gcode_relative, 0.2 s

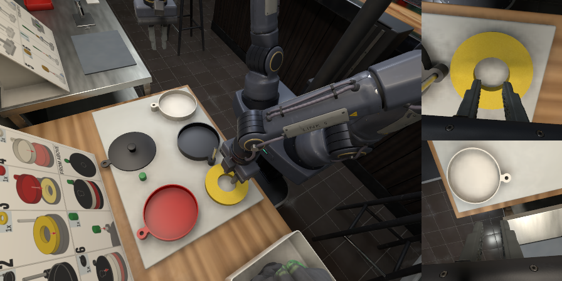R 431 -327 255, 0 0 -100, 99 -15 0, 22. L 390 113 82, 0 0 -100, 0 100 0, 29. Base. Camera 641 274 631, -38 -44 -81, -86 49 13

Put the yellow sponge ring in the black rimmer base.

T1 G91 G1 X9.6 Y-16.5 Z0.5 A0.1 B0.2 C-18.2 S22.2
T2 G91 G1 X-0.4 Y-0.5 Z-8.4
